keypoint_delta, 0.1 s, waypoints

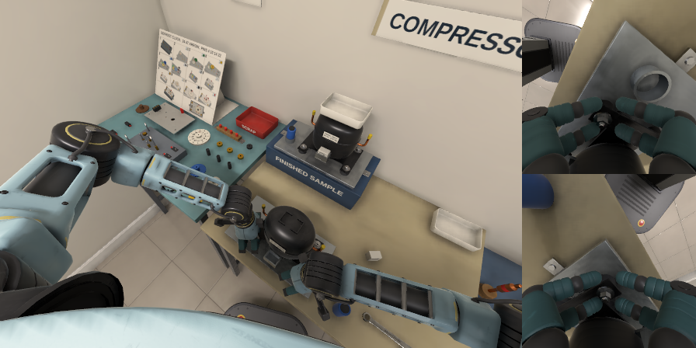R 111 665 119, -5 99 14, -95 0 -30, 15, tips 19 -15 109, 19 15 109, -19 15 109, -19 -16 110. L -27 667 240, 15 99 -2, 7 1 100, 14, tips 19 15 109, 19 -15 109, -19 -19 111, -19 15 109. Base. Camera 1493, 0 81 59, 100 0 0

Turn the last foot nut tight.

R507500485505501501497501499i500500500m500499500r500502499 L482500500501500502500501502t500500500i500500500m500504498r500499500
